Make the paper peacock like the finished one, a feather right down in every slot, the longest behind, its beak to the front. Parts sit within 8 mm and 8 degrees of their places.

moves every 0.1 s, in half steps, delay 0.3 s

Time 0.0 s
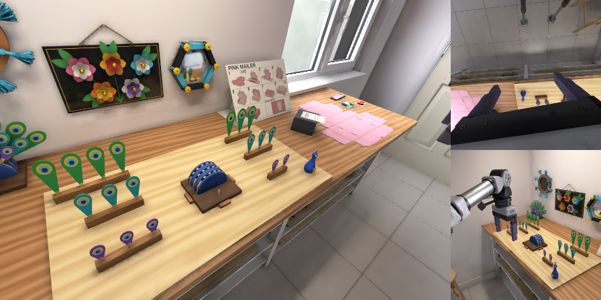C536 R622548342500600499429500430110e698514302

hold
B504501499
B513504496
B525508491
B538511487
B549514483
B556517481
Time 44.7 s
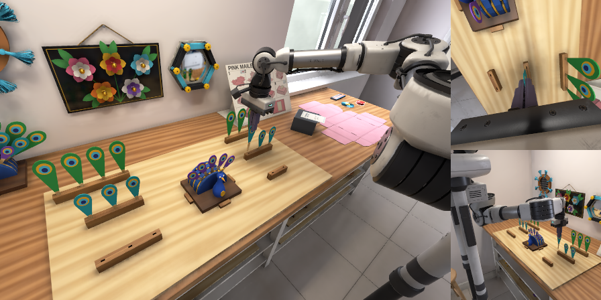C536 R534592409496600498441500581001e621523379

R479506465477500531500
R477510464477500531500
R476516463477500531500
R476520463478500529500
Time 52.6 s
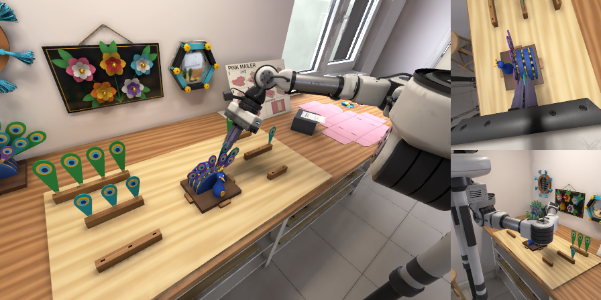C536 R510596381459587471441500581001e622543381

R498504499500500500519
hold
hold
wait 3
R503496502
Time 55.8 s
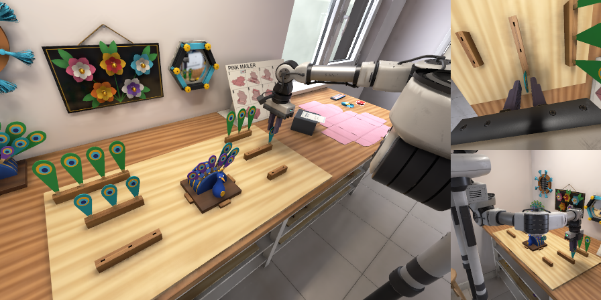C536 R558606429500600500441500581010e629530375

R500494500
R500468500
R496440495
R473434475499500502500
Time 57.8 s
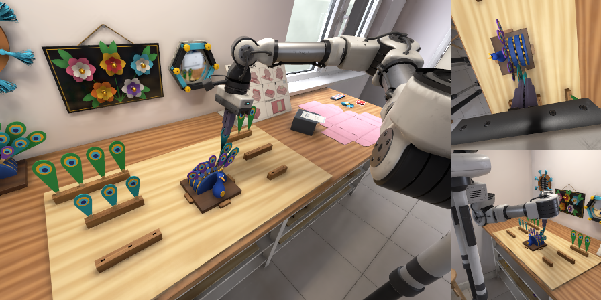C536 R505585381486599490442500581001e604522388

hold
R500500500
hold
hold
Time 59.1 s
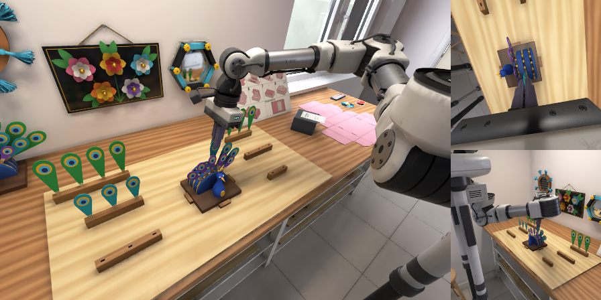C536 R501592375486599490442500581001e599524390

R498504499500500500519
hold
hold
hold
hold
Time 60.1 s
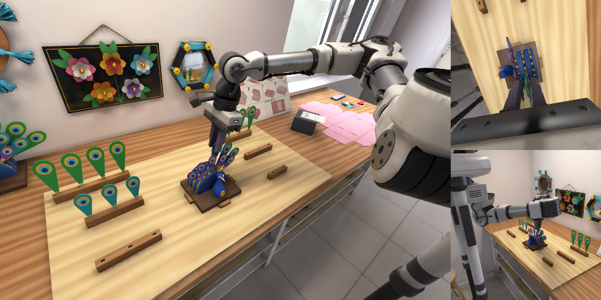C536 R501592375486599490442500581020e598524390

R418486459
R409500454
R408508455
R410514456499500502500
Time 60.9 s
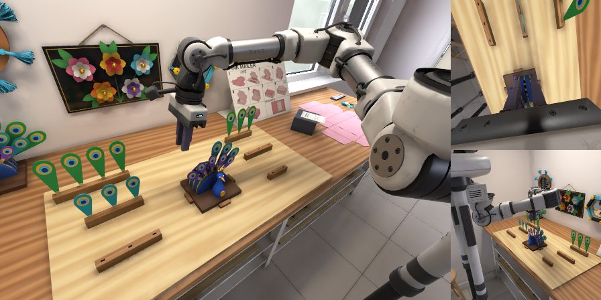C536 R475586362486599490442500581020e566520392

R421542461
R428548465
R448554474
R475556488
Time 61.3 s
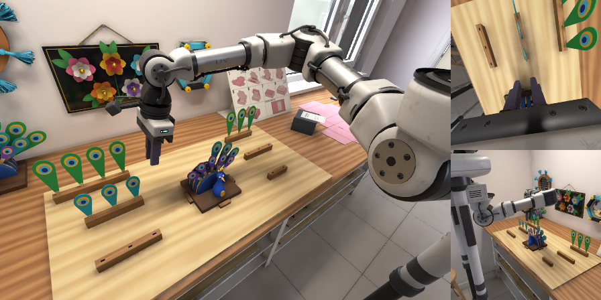C536 R455595352487599490442500581020e546525389

R494544499
R502520501
hold
hold
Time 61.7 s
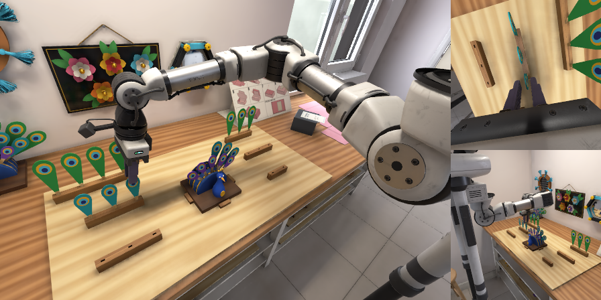C536 R448605349486599490442500581020e538531387

hold
R500500500500500500480
hold
hold
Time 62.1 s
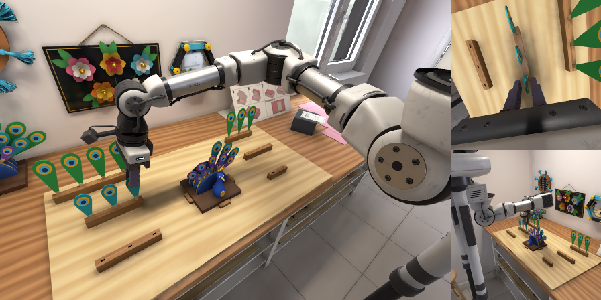C536 R448606349486599490442500581020e538531387

hold
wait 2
R500482500
R500450500
R504434500504500493500
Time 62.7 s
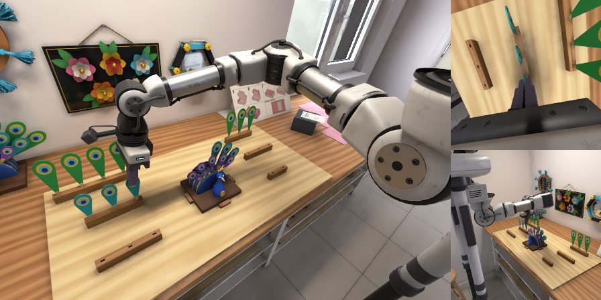C536 R448606349486599490442500581001e538531387

R513442501513500482500
R522458501520500474500
R529474503522500471500
R534486506521500468500
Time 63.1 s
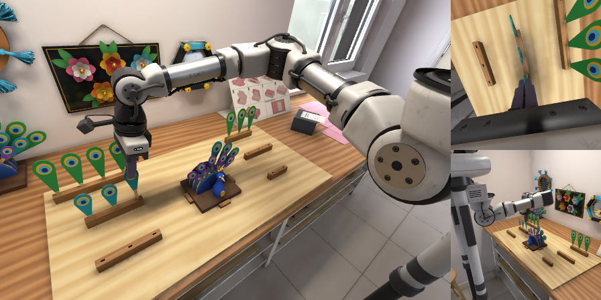C536 R449595349492599494442500581001e537523385

R537494508521500468500
R541502510523500469500
R544510512523500469500
R546516513523500469500
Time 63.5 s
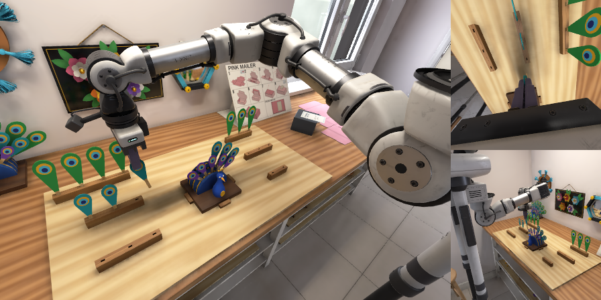C536 R455591350511599507441500581001e529516380

R547520514523500469500
R546522513522500471500
R542522511521500473500
R534520509517500475500
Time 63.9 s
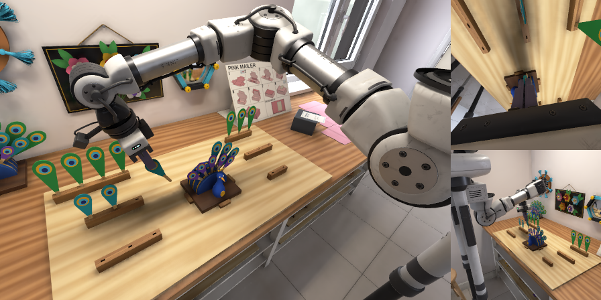C536 R466594353535590525441500581001e523514375

R524518507515500479500
R513512505510500487500
hold
R502500501501500498500
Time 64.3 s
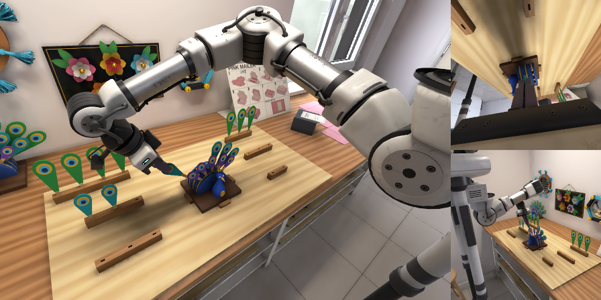C536 R473598355550579536441500581001e517516371

hold
hold
hold
R502504501
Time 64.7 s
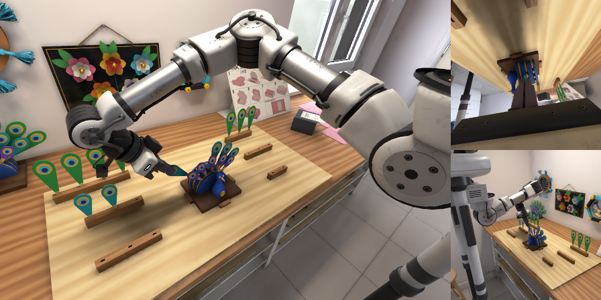C536 R474599355552577538441500581001e516517371

R502508504
R511514509
R518520513
R521520515
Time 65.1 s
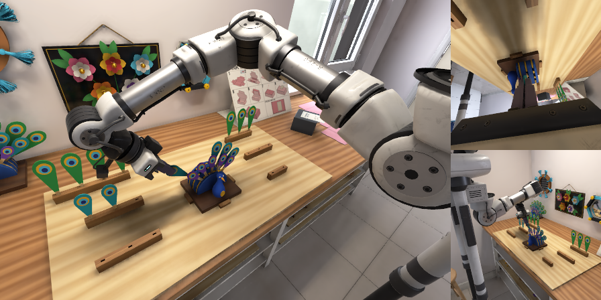C536 R474600355552577538441500581001e516517371

R516518512
R510510506
R503504502
hold
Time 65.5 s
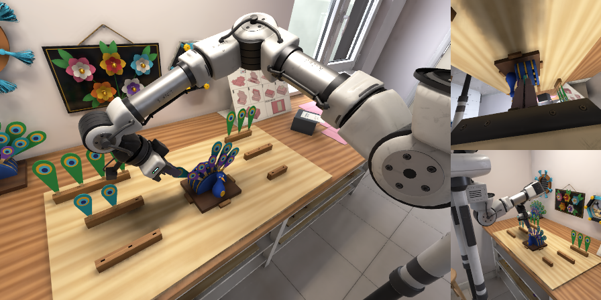C536 R478603358552577538441500581001e519518373

hold
hold
hold
R502502501500502500519
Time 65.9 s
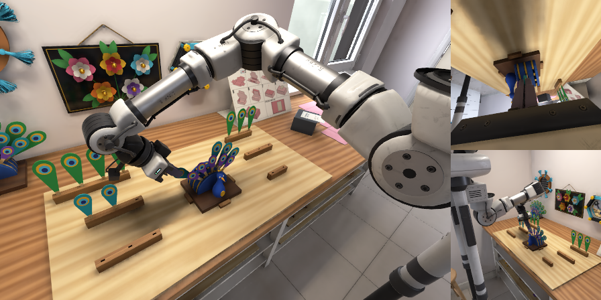C536 R478604358552577538441500581001e519519373

hold
hold
hold
hold
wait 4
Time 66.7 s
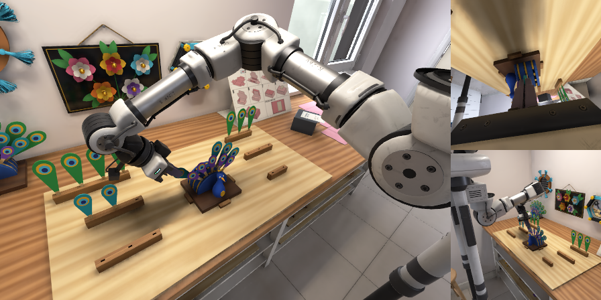C536 R478604358552577538442499581004e519519373

hold
R490490494499500502500
R472474481496500502500
R454464471492498509500
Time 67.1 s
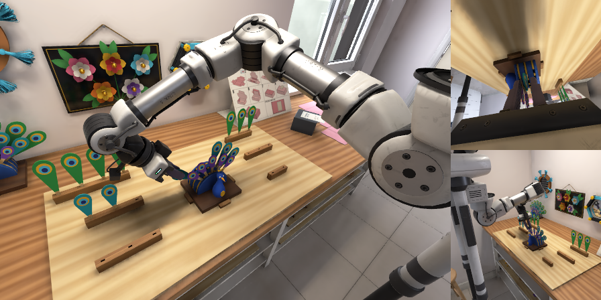C536 R478604358552577538442500581020e519519374

R442468468486498520500
R436474472481500528500
R431478471477500531500
R427482471477500531500
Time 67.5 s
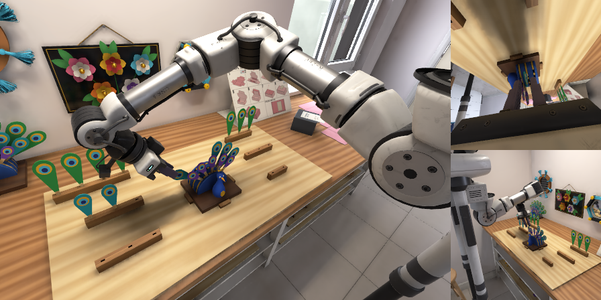C536 R471599354548581535441500581020e517517371

R422488471478500529500
R419496471478500529500
R422506471477500531500
R432518474479500532500
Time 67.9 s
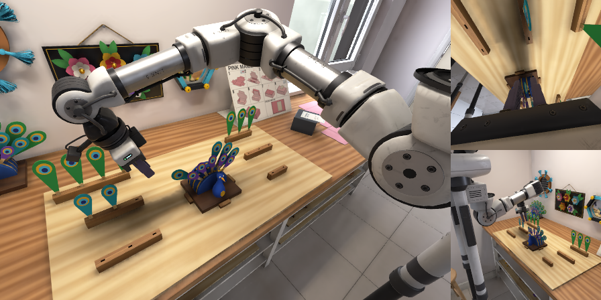C536 R454594347527594519441500581020e518517372

R440530479480500530500
R457540486484500523500
R478552494491500511500
R495546497
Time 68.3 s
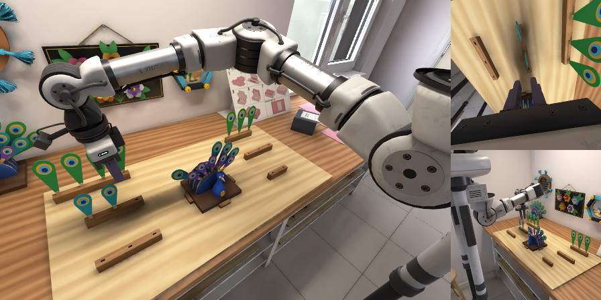C536 R441596342508599506441500581020e518523374

R498524499499500502500
hold
hold
hold
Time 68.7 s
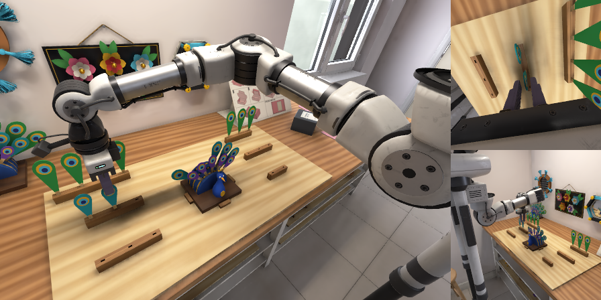C536 R436606340501600500441500581020e517529375

R500500500500500500480
hold
hold
hold
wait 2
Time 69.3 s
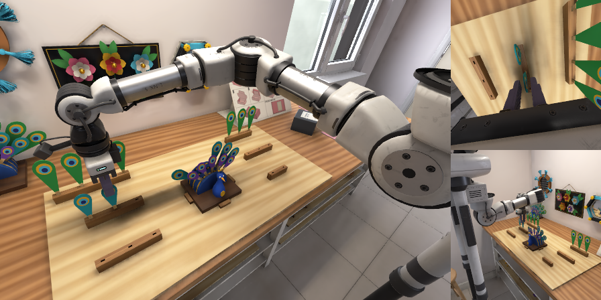C536 R436605341500600500441500581019e518529375

R500482500
R500450500
R519432511505500496500
R550438529511500485500
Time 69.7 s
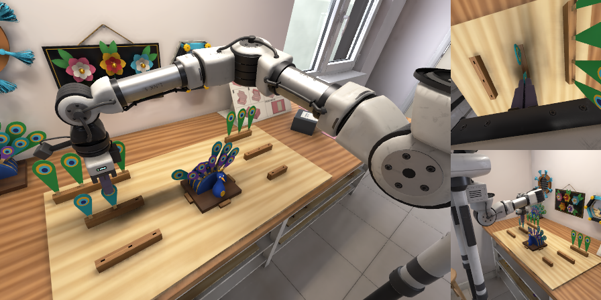C536 R436604341500600500441500581001e518528375

R577452547516500477500
R589468557518500473500
R597482557521500473500
R600490554521500473500
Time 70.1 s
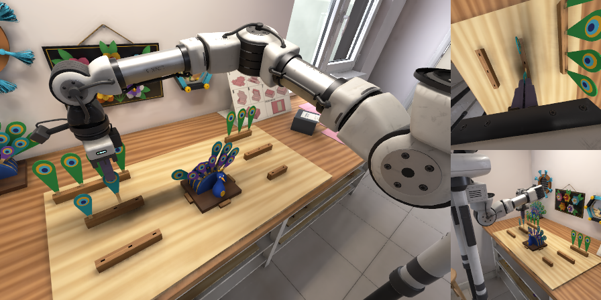C536 R445592346509599507441500581001e522519376

R602496548519500472500
R600500540519500472500
R589502526517500475500
R572504512513500482500
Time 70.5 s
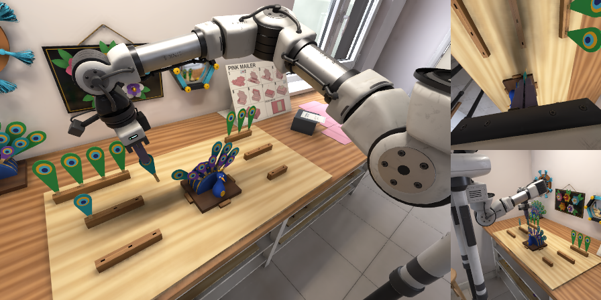C536 R463589356525595519441499581001e530512379

R548504505507502488500
R521502500
R504502500501500498500
hold
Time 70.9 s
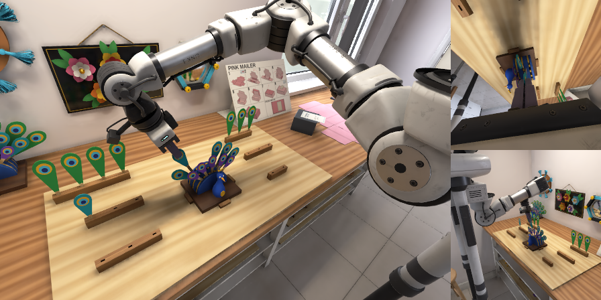C536 R480589361539588529441500581001e535508380

hold
R509512505
R515526511
R515534514
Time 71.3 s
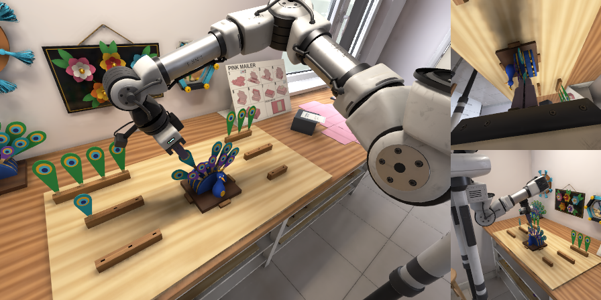C536 R482589361540587529441500581001e535508380

R514530513
R509518505
R503506502
hold
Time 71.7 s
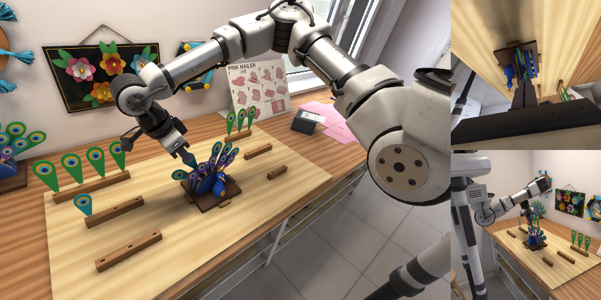C536 R484595363540587529441500581001e537511382

hold
R502504501500500500519
hold
hold
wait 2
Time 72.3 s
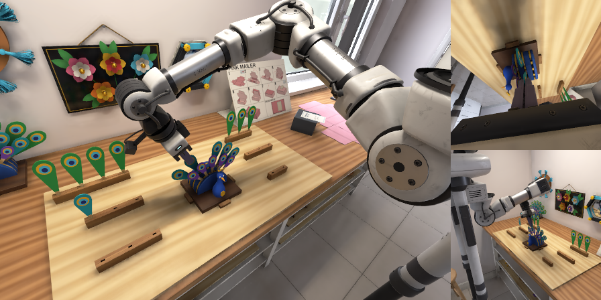C536 R485596363540587529441500581001e537511382

hold
R491488492
R473466482499500502500
R446458469493500508500
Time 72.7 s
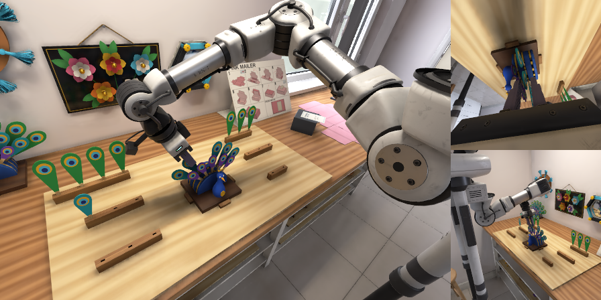C536 R485596363540587529441500581020e537511382

R417472456488500516500
R397492447485500521500
R392504444482500522500
R392510444482500522500
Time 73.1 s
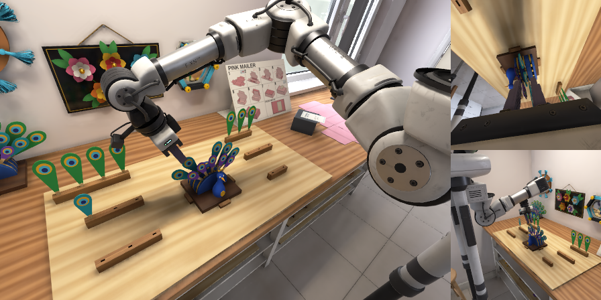C536 R472590356533591524441500581020e532510379

R391512445484500523500
R391518445484500523500
R393524445483500525500
R396530448484500523500
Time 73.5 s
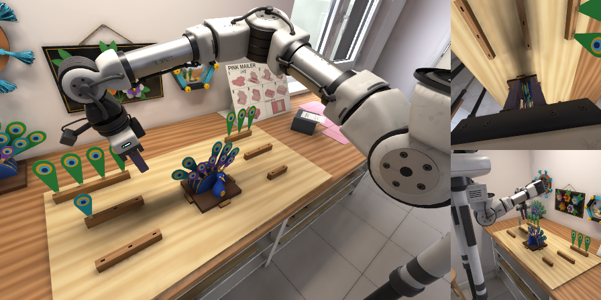C536 R452591346520597514442500581020e520517374

R403536452485500521500
R426546464490500517500
R460556481494500510500
R487548495
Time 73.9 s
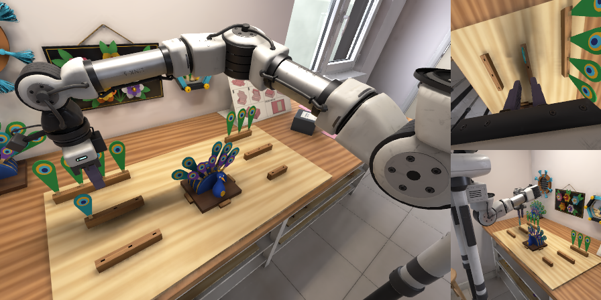C536 R430597335505600503442501581020e510525367

hold
R500504500
R500500500
hold
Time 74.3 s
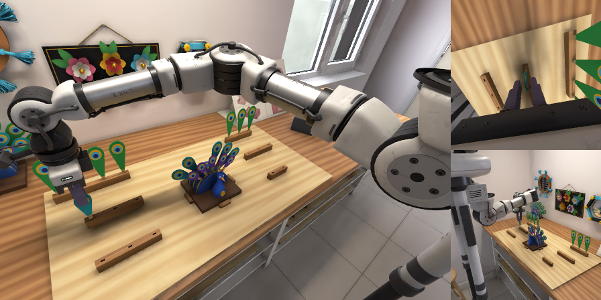C536 R425606332501600500442501581020e507531365

R500500500500500500480
hold
hold
hold
hold
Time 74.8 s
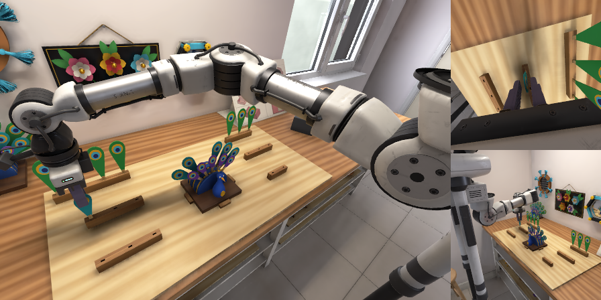C536 R425606332500600500442500581018e507531365

hold
R500482500
R500452500
R521436512
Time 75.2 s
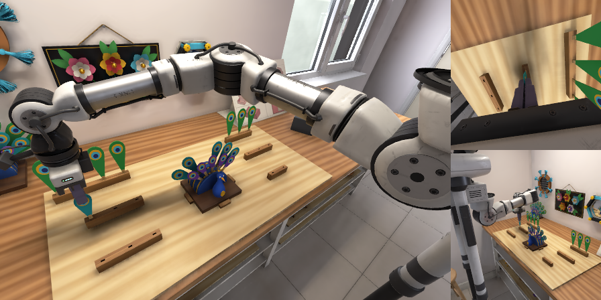C536 R425606332500600500442500581001e507531365

R556444535503500499500
R584460551502500497500
R596472558502500497500
R599482560503500495500
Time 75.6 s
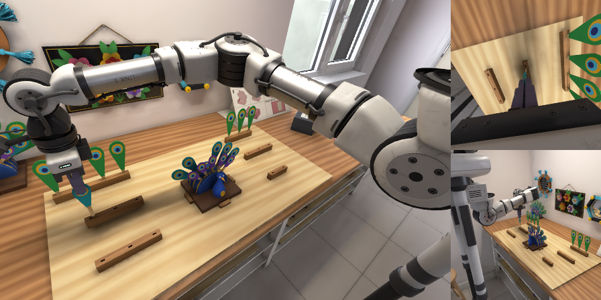C536 R432594337500600501442499581001e512525369

R601484561504500493500
R601486561504500493500
R600490563505500491500
R600492563506500490500
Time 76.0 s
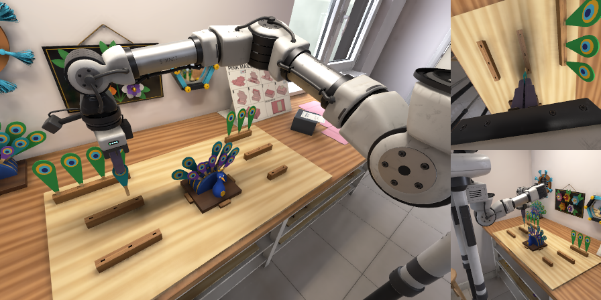C536 R453589349504600503442499581001e530518381

R600490563506500490500
R599488560506500490500
R597484552506500490500
R586486534e578502513
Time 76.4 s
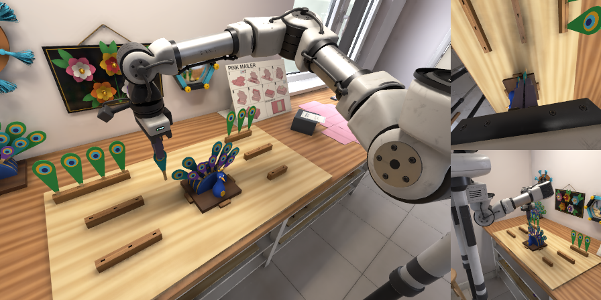C536 R474587362510599507442499581001e549513387

R572492516502500497500e566518513
R548498505e546514508
R521500500501500498500
hold
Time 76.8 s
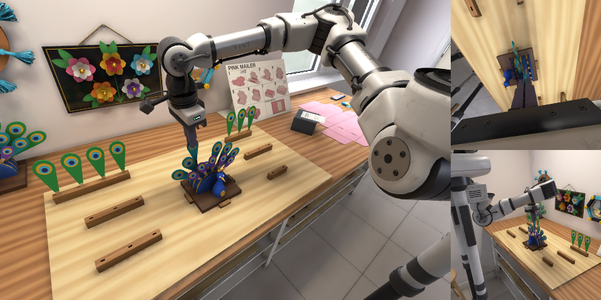C536 R489585368513599510441500581001e566512390

hold
hold
R502514504
R504528505
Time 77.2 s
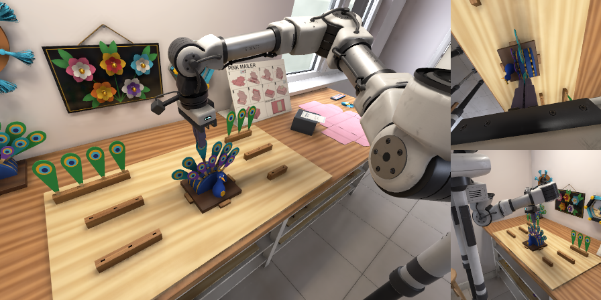C536 R492585368514599510441500581001e568513391

R506536506
R505534503
R503522502
hold
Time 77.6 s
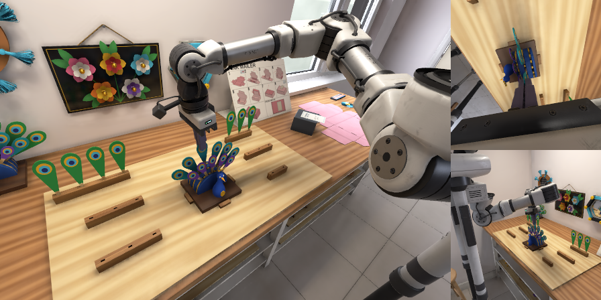C536 R493590369514599510441500581001e569515391

hold
R500504500500500500519
hold
hold
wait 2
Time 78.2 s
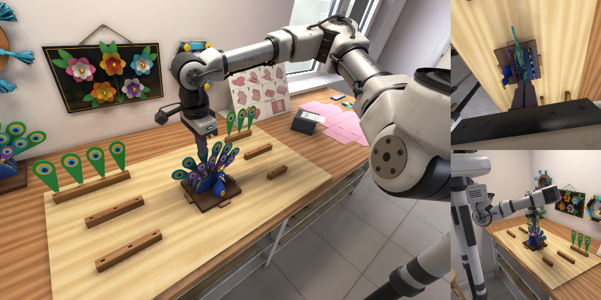C536 R493592369514599510441500581001e568516392

hold
R499484502
R498460503
R505448524
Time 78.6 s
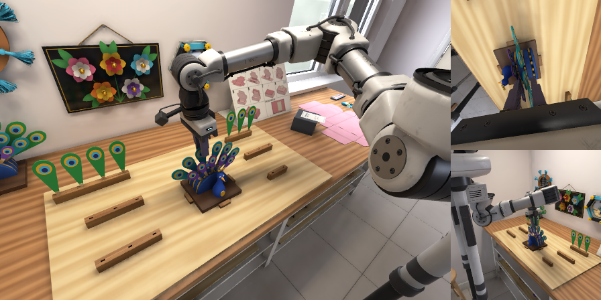C536 R493592369514599510441500581020e569516392

R517458558501500498500
R528474586502500497500
R534486596502500497500
R534492596502500497500
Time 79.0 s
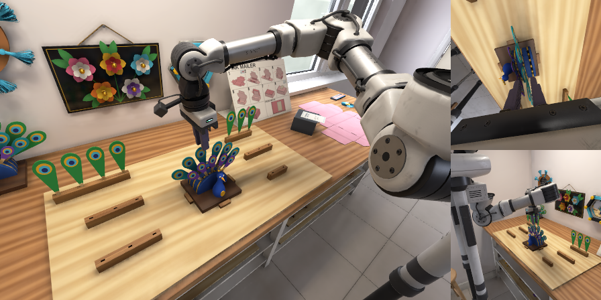C536 R494585373514599510441500581020e572512391

R534498596502500497500
R534502596502500497500
R534506596502500497500
R534510596505500496500
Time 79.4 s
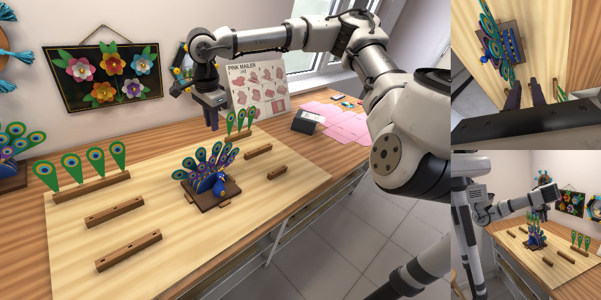C536 R501582395516598512441500581020e581512390

R534512596
R535516595504500498500
R533522594502500497500
R531528590502500497500
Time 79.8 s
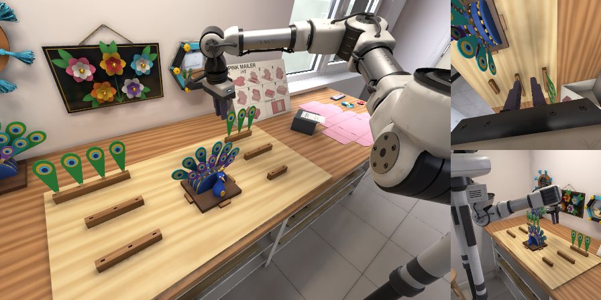C536 R508583413518597513441500581020e585514390

R528536583504500498500
R522542562
R511550529
R502542508
